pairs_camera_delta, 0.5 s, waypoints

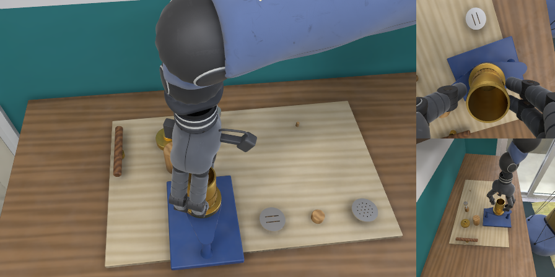R -13 76 692, 2 59 81, -28 78 -56, 56, tips 0 -40 177, 15 39 178, -15 39 179. Camera 1551, -1 -59 -81

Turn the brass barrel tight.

position x=-3 y=+1 z=-1 rotation rx=-1.0 ry=-34.0 rz=-46.6 grip=+1 thumb thumb_x=+0 thumb_y=-1 thumb_z=+0 index index_x=+0 index_y=+1 index_z=+0 middle middle_x=+0 middle_y=+1 middle_z=+0
